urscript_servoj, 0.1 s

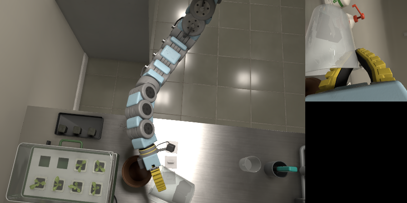R joints 16 13 10 18 70 -20 43, 866 -124 254, 86 42 -28, 27 7 96, 1. Torso joints 399. Base. Camera 808 -169 1185, -27 -2 -96, -9 100 1
servoj([0.2765, 0.2279, 0.1676, 0.3224, 1.2242, -0.3554, 0.7433])
rq_move(253)
set_torso([0.399])
set_base([0.000, 0.000, 0.0000])

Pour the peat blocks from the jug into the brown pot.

servoj([0.3451, 0.2216, 0.1242, 0.3142, 1.3002, -0.3409, 0.6636])
rq_move(254)
set_base([0.000, 0.000, 0.0001])
